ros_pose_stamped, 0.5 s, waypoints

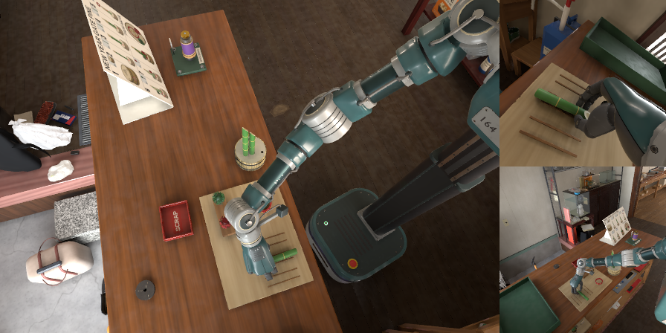R 543 -45 23, -15 4 -99, 19 98 1, 14, tips 15 34 122, 23 62 124, 6 64 123, -10 40 63, -21 39 57. Base. Camera 655 35 968, -21 -36 -91, -88 48 1
pose: {position: {x: 0.5427, y: -0.0448, z: 0.0234}, orientation: {x: -0.094, y: -0.993, z: -0.012, w: 0.077}}
gripper: {position: 0.0144}
thumb: {thumb_x: 0.0154, thumb_y: 0.0337, thumb_z: 0.1220}
index: {index_x: 0.0232, index_y: 0.0623, index_z: 0.1243}
middle: {middle_x: 0.0060, middle_y: 0.0639, middle_z: 0.1234}
ring: {ring_x: -0.0098, ring_y: 0.0401, ring_z: 0.0631}
little: {little_x: -0.0211, little_y: 0.0391, little_z: 0.0566}
base: {forward: 0.0000, left: 0.0000, turn_left: 0.000}

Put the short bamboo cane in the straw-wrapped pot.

pose: {position: {x: 0.5426, y: -0.0450, z: 0.0234}, orientation: {x: -0.094, y: -0.993, z: -0.011, w: 0.077}}
gripper: {position: 0.0000}
thumb: {thumb_x: 0.0164, thumb_y: 0.0441, thumb_z: 0.1196}
index: {index_x: 0.0227, index_y: 0.0559, index_z: 0.1231}
middle: {middle_x: 0.0059, middle_y: 0.0578, middle_z: 0.1227}
ring: {ring_x: -0.0098, ring_y: 0.0400, ring_z: 0.0622}
little: {little_x: -0.0203, little_y: 0.0391, little_z: 0.0557}
